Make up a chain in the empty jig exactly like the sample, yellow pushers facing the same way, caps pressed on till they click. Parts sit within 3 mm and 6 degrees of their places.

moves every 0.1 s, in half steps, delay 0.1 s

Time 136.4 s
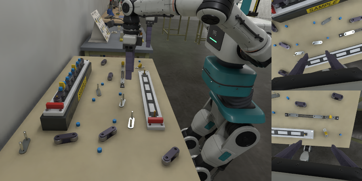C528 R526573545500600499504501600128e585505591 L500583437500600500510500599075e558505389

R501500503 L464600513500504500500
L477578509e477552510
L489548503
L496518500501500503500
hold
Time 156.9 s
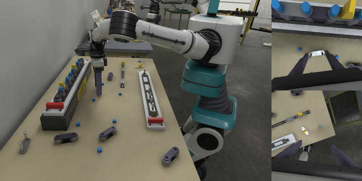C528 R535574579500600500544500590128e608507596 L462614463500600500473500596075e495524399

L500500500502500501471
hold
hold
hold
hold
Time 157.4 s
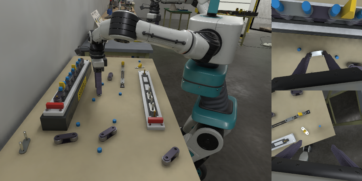C528 R535574579500600500544500590128e608507596 L462614463500600501473499596058e495524399

hold
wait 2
L502476501
L506454505500502500500
L527456518498504499500e506472505
L552472534498506499500
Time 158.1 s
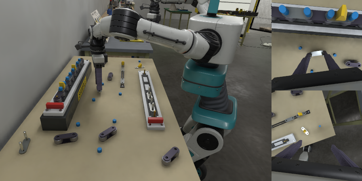C528 R535574579500600500544500590128e608507596 L463608464500600501474499596058e496522398

L575484550500508500500
L594490562500510500500
L601492566500510500500
L602492569501510498500e498474555
L602492569501512498500
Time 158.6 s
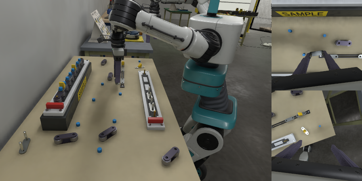C528 R535574579500600500544500590128e608507596 L490604481499600500483500599058e496514409

L602492569501512498500
L603492567501510498500
L601494566501510498500e511480582
L589496560501510498500
L573502547501508498500
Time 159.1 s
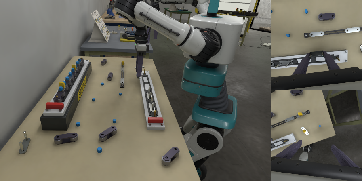C528 R535574579500600500544500590128e608507596 L517602499499600500493500600058e498509431

L546520528
L520536513501502498500
L506526505
hold
hold
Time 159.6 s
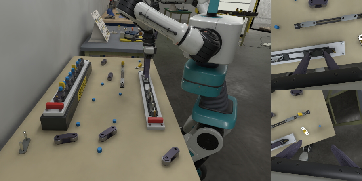C528 R535574579500600500544500590128e608507596 L524608503500600500496500600058e499511438

L498500499
L497504501
L497506501
L500508500
L500508500
L500508500
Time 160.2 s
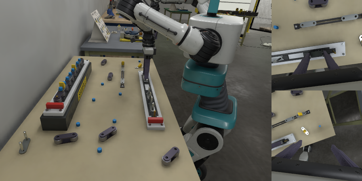C528 R535574579500600500544500590128e608507596 L524609503500600500496500600058e498512439

L500508500
hold
hold
L500502500500500500510
L500502500500500500508
hold
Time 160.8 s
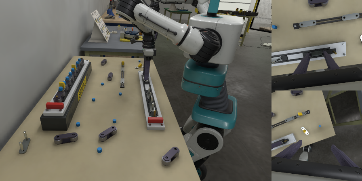C528 R535574579500600500544500590128e608507596 L524610503500600501496499600058e498512439

hold
hold
hold
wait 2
L500468500
L498432499e512464481
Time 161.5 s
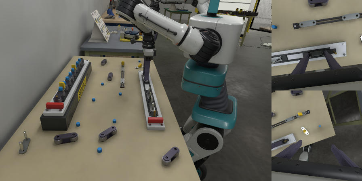C528 R535574579500600500544500590128e608507596 L524610503500600500496500600066e498511438

L497404496500498500500
L492394489498492499509
L474404464499474497500
L452424437500456496500
L435458412502442496500e508488389
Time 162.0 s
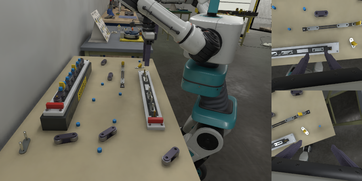C528 R535574579500600500544500590128e608507596 L521586499501600500486500599073e501502428

L426488400503432495500e510504381
L425500398501428494500e512518382
L423502397500428496500e520526388
L421500396502428496500e527532392
L419500395504426497500e531538401
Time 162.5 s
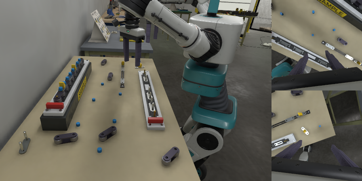C528 R535574579500600500544500590128e608507596 L501581473504600505430499571075e504505395

L418502397503426499500e533542411
L418502397503428499500e529556423
L417500396503428499500
L417502396503428499500
L417502396504428502500e525552457
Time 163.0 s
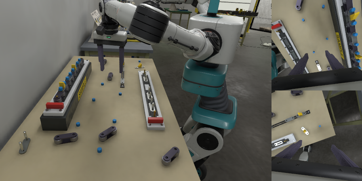C528 R535574579500600500544500590128e608507596 L476580442501599513400500502075e515521367

L416502393503426504500e523546465
L414502392503426504500e520530474
L414500392503428504500e515516483
L414500392503428504500
L414500392500426504500
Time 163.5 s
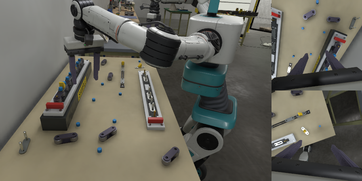C528 R535574579500600500544500590128e608507596 L453580413490598515422501437075e520529360

L415500390499426506500
L415498390499428506500
L415500390499428506500
L415502390498426508500
L419516395496430507500
